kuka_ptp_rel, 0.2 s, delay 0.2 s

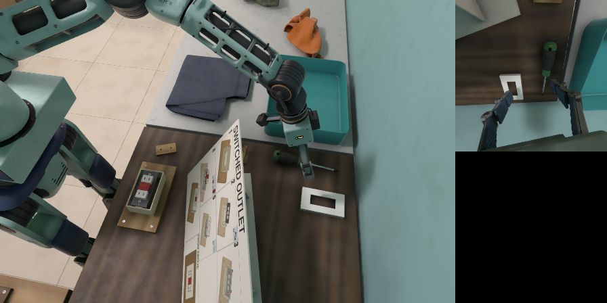R joints -37 74 -48 65 57 43 -26, 739 143 903, 34 -3 -94, -18 98 -9, 94. Torso joints 456. Base. Camera 611 -326 1601, -11 54 -83, 98 18 -1

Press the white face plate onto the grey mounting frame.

PTP_REL {A1 4.71, A2 2.96, A3 -0.37, A4 -6.54, A5 0.39, A6 0.84, A7 4.98}
